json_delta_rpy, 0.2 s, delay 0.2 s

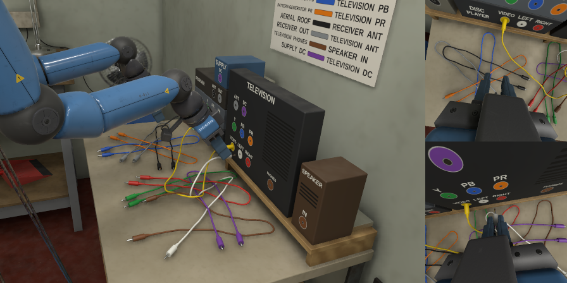R 587 -4 900, 58 -1 -82, -1 -100 0, 11. L 489 276 904, 42 0 -91, -1 -100 0, 27. Base. Camera 236 -730 1308, 36 83 -43, 92 -38 5

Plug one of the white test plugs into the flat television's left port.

{"right": {"position": {"x": 10.7, "y": 9.6, "z": -6.6}, "rotation": {"roll": 0.0, "pitch": -0.5, "yaw": 0.4}, "grip": 0.00}}
